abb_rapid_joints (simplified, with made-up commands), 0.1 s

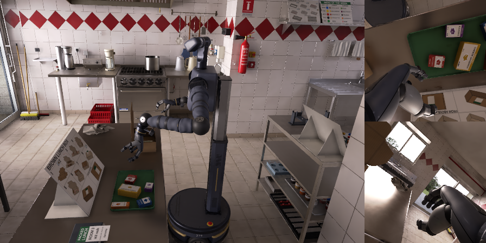R joints -52 31 14 132 -12 -3 43, 365 -304 1002, 66 11 -74, 73 12 67, 35, tips 15 22 124, 21 73 125, 4 72 125, -13 73 122, -28 75 109. L joints -17 72 8 115 -128 72 61, 453 514 1028, 74 47 -48, 36 33 87, 68, tips 15 -5 125, 24 -88 126, 6 -89 125, -10 -40 66, -21 -40 59. Torso joints 830. Base. Camera 127 1734 1740, 2 -92 -38, -100 -4 3
T_ROB_R: MoveAbsJ [-51.8,31.5,14.2,131.8,-11.6,-2.5,42.6], v10, fine, tool0;
T_ROB_R: g_MoveTo 35.5;
T_ROB_R: Set_thumb [14.5,21.9,124.1];
T_ROB_R: Set_index [21.2,72.6,125.1];
T_ROB_R: Set_middle [4.0,72.2,125.2];
T_ROB_R: Set_ring [-12.5,73.3,122.0];
T_ROB_R: Set_little [-27.8,74.9,109.2];
T_ROB_L: MoveAbsJ [-17.1,72.3,7.5,115.0,-128.4,71.8,60.9], v10, fine, tool0;
T_ROB_L: g_MoveTo 68.3;
T_ROB_L: Set_thumb [15.2,-5.3,124.6];
T_ROB_L: Set_index [24.0,-88.5,125.5];
T_ROB_L: Set_middle [6.5,-88.6,125.3];
T_ROB_L: Set_ring [-10.2,-39.8,66.4];
T_ROB_L: Set_little [-21.3,-39.5,59.2];
Set_torso [829.8];
Set_base [0.0,0.0,0.0];

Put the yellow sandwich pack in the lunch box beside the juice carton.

T_ROB_R: g_MoveTo 35.6;
T_ROB_R: Set_thumb [14.6,21.7,124.1];
T_ROB_R: Set_middle [4.0,72.0,124.6];
T_ROB_R: Set_ring [-12.5,73.3,121.9];
T_ROB_R: Set_little [-28.0,75.0,109.2];
T_ROB_L: MoveAbsJ [-17.8,75.5,6.1,113.7,-127.6,70.1,52.8], v150, fine, tool0;
T_ROB_L: Set_thumb [15.2,-5.0,124.6];
T_ROB_L: Set_index [24.0,-88.7,125.5];
T_ROB_L: Set_middle [6.4,-88.0,125.3];
T_ROB_L: Set_ring [-10.3,-39.8,66.4];
T_ROB_L: Set_little [-21.0,-39.6,59.2];
Set_base [0.2,0.0,0.0];
